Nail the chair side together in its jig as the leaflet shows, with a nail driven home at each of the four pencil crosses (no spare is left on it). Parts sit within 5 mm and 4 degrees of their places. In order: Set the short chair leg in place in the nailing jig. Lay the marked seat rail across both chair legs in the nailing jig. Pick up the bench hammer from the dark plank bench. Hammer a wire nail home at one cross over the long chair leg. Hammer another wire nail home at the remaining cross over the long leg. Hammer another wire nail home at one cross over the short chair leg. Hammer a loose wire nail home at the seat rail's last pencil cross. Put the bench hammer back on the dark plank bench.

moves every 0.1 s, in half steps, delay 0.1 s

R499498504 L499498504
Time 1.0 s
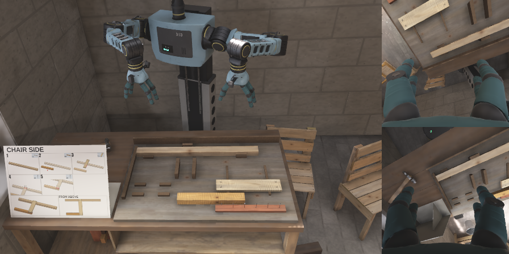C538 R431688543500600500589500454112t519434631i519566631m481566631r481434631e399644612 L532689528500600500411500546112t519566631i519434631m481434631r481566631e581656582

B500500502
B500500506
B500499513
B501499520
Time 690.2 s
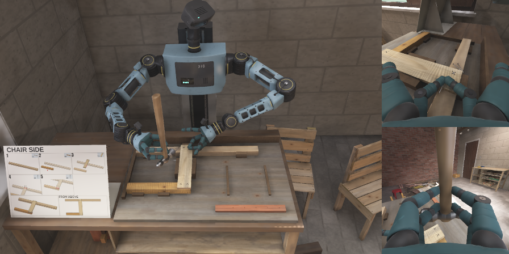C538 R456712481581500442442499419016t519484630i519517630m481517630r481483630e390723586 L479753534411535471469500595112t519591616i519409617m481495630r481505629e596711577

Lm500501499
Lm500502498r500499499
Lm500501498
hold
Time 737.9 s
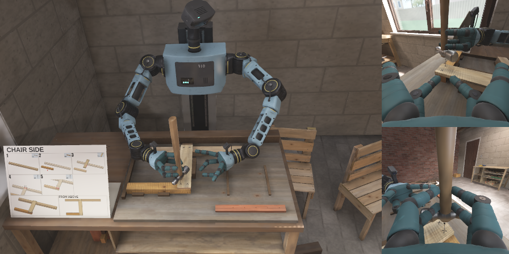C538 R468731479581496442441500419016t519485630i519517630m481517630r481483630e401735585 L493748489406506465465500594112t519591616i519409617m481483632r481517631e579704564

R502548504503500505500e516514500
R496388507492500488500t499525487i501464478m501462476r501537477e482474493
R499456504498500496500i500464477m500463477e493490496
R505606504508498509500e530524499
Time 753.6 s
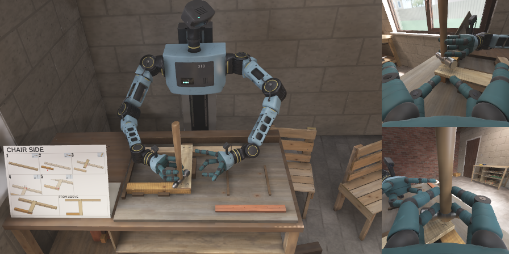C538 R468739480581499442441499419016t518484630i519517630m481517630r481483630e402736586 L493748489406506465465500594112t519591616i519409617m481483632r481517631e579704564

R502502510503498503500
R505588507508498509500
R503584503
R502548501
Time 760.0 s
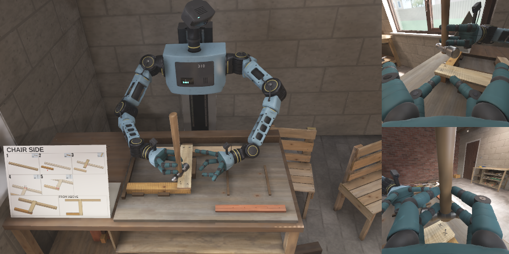C538 R468735481581499442442499419016t518484630i519517630m481517630r481483630e402737586 L493748489406506465465500594112t519591616i519409617m481483632r481517631e579704564

R502526504
R500510506
hold
hold
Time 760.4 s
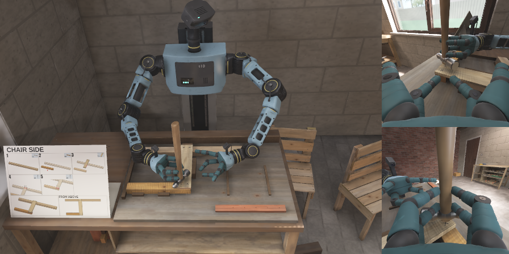C538 R468742481581500442442499419016t518484630i519517630m481517630r481483630e404739587 L493748489406506465465500594112t519591616i519409617m481483632r481517631e579704564

hold
R496410502494500492500e479474490
R493356502490500487500
R498476499498500499500
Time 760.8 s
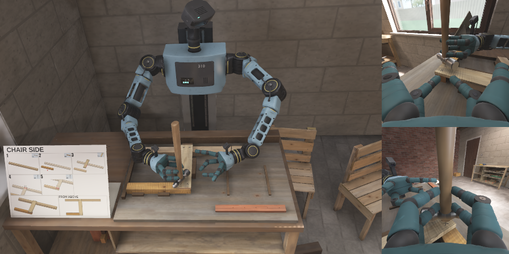C538 R468740480581498442442499419016t518484630i519517630m481517630r481483630e403739587 L493748489406506465465500594112t519591616i519409617m481483632r481517631e579704564

R506638500510498513500
R504562501505500504500e520514498
R498392506493500489500e477472493
R499456504497500497500e487488497
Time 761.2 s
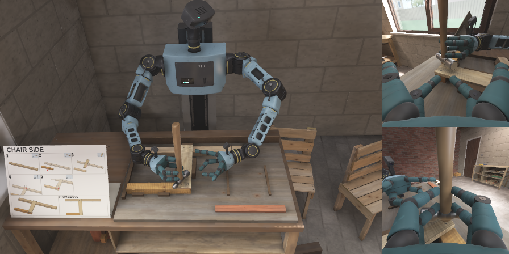C538 R468742480581499442442499419016t518485630i519517630m481517630r481483630e405739586 L493747489406506465465500594112t519591616i519409617m481483632r481517631e579704564

R505602504507500511500e531520498
R502548504505500504500e514512499
R498390506493500489500e478474495
R499456504498500496500e490490497
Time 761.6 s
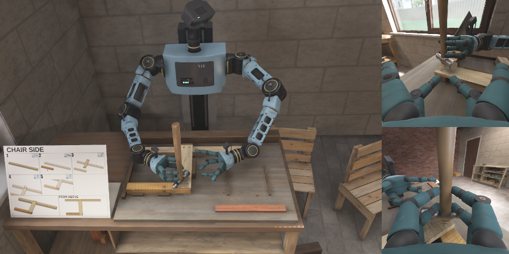C538 R468743480581500442442499419016t518484630i519517630m481517630r481483630e404739586 L493747489406506465465500594112t519591616i519409617m481483632r481517631e579704564

R505604504507500511500e532522496
R502548504502500504500e516514500
R496390507492500488500e480476493
R499456504498500496500e491490498
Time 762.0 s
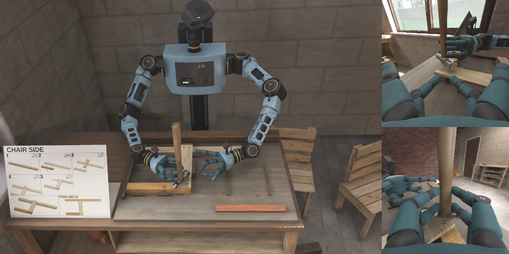C538 R468743480581500442442499419016t518484630i519517630m481517630r481483630e404739586 L493747489406506465465500594112t519591616i519409617m481483632r481517631e579704564

R506604502507500511500e534520497
R502550504503500505500e517512499
R496390507493500489500e478476495
R497456503498500496500e490490497
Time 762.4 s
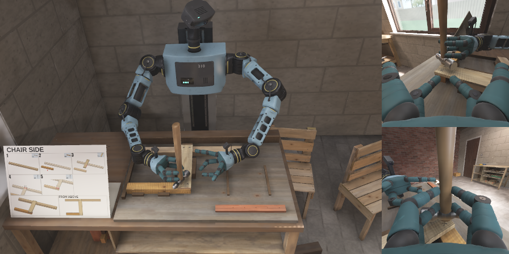C538 R469743480581500442442499419016t518484630i519517630m481517630r481483630e405739586 L493747489406506465465500594112t519591616i519409617m481483632r481517631e579704564

R506604502508500509500e532520496
R502548504502500504500e516512500
R496390507492500491500e478474495
R498456506497500497500e490490497
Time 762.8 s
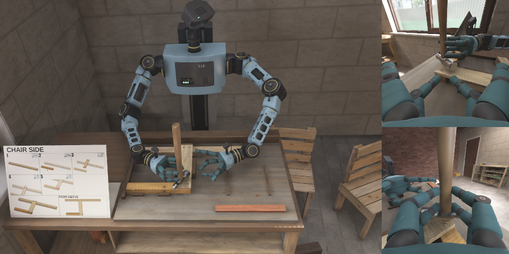C538 R468743480581500442442499419016t518484630i519517630m481517630r481483630e405739586 L493747489406506465465500594112t519591616i519409617m481483632r481517631e579704564

R506604502508498509500e532520496
R503548503503498503500e518514500
R498390506493500489500e478476495
R497456503497500497500e490490499
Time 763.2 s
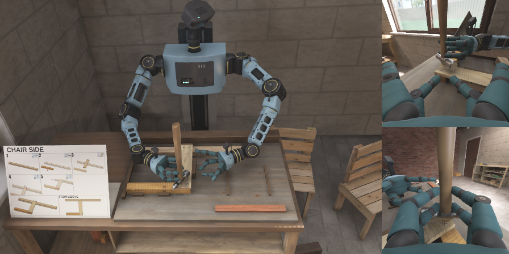C538 R468740480581499442442499419016t518484630i519517630m481517630r481483630e403737586 L493748489406506465465500594112t519591616i519409617m481483632r481517631e579704564

R505604504507500511500e533520499
R502548504503500503500e516512500
R496390507493500489500e477476496
R499456504498500496500e489490498
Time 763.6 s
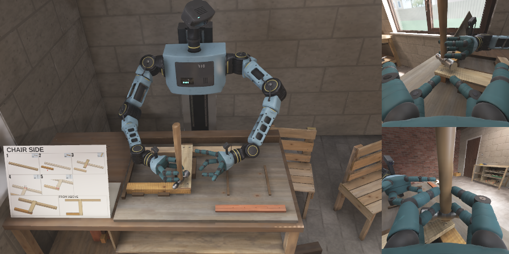C538 R468743480581500442442499419016t518484630i519517630m481517630r481483630e405739586 L493747489406506465465500594112t519591616i519409617m481483632r481517631e579704564

R505604504507500511500e533520499
R502548504502500504500e516512500
R496390507493500489500e478476495
R499456504498500496500e490490497
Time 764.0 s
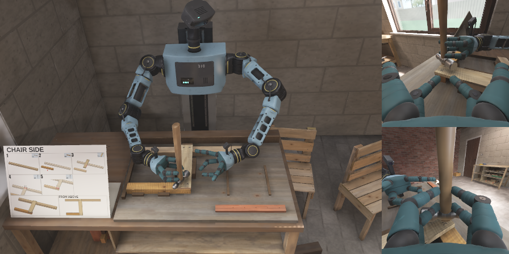C538 R468743480581500442442499419016t518484630i519517630m481517630r481483630e405739586 L493747489406506465465500594112t519591616i519409617m481483632r481517631e579704564

R506604502507500511500e534520497
R502548504502500504500e516512500
R496390507493500489500e478476495
R499456504498500496500e489490498
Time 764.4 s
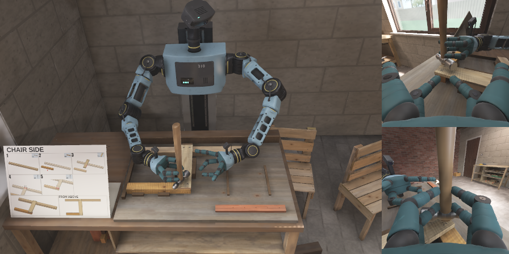C538 R468743480581500442442499419016t518484630i519517630m481517630r481483630e405739586 L493747489406506465465500594112t519591616i519409617m481483632r481517631e579704564

R506604502508500509500e534520497
R502548504503500505500e515512497
R496390507492500491500e478476495
R498456506497500497500e490490497
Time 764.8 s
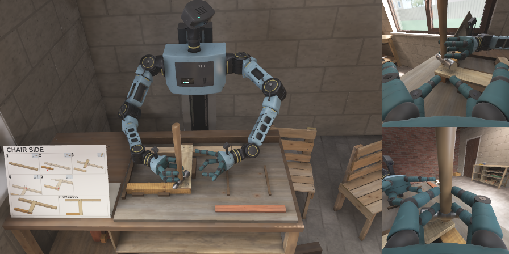C538 R468743480581500442442499419016t518484630i519517630m481517630r481483630e405739586 L493747489406506465465500594112t519591616i519409617m481483632r481517631e579704564

R506604502508498509500e534520497
R503548503503498503500e517512499
R498390506492500488500e478476495
R499456504497500497500e490490499
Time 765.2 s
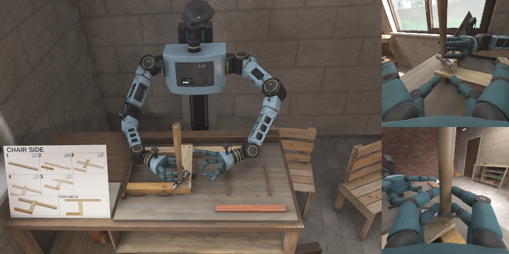C538 R468743480582500442442499418016t518484630i519517630m481517630r481483630e405739586 L493747489406506465465500594112t519591616i519409617m481483632r481517631e579704564

R505604504507500511500e533520499
R502548504505500504500e516512500
R496378507492500488500e475472495
R497384510494500492500
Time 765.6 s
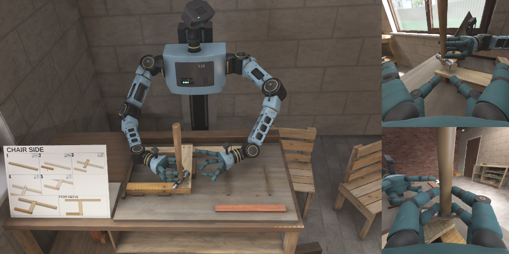C538 R468743480581500442442499419016t518484630i519517630m481517630r481483630e405739586 L493747489406506465465500594112t519591616i519409617m481483632r481517631e579704564

R502500510502500504500
R505588507508500509500
R503584503
R502550504
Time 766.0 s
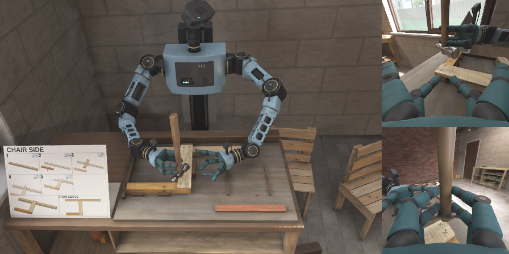C538 R468736480581499442442499419016t518484630i519517630m481517630r481483630e402737586 L493748489406506465465500594112t519591616i519409617m481483632r481517631e579704564

R499526504
hold
R500502503
hold
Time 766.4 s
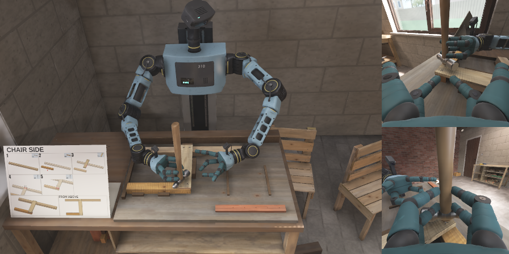C538 R468743481581500442442499419016t518484630i519517630m481517630r481483630e404740587 L493747489406506465465500594112t519591616i519409617m481483632r481517631e579704564

hold
R496410502494500492500e481476492
R495356503490500487500e469462487
R500474500498500499500e499490492
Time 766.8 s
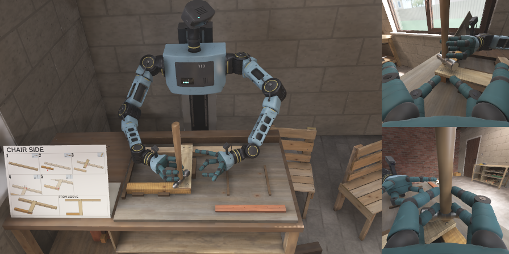C538 R468741480581499442442500419016t518484630i519517630m481517630r481483630e404739587 L493748489406506465465500594112t519591616i519409617m481483632r481517631e579704564

R506638500510500513500e542526497
R503562500503500505500e520514498
R498394506492500491500e480476493
R499456504497500497500e491492498
